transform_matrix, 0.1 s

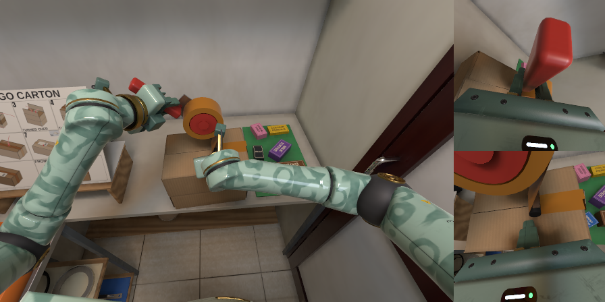R 480 80 209, 68 23 -69, 33 -94 1, 0. L 521 187 366, 84 -27 -47, 16 -71 69, 22. Base. Head 5 49. Camera 109 6 673, 66 6 -75, 9 -100 0
right matrix: 0.652 0.328 0.683 0.480 0.236 -0.944 0.229 0.080 0.720 0.012 -0.693 0.209; gripper: 0.000
left matrix: 0.520 0.162 0.838 0.521 0.652 -0.709 -0.268 0.187 0.551 0.686 -0.475 0.366; gripper: 0.022
base: 0.000 0.000 0.000
head: 0.086 0.847

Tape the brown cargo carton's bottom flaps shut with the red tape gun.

right matrix: 0.661 0.328 0.675 0.480 0.240 -0.945 0.224 0.080 0.711 0.013 -0.703 0.202
left matrix: 0.511 0.164 0.844 0.517 0.669 -0.693 -0.271 0.213 0.540 0.703 -0.463 0.359; gripper: 0.000
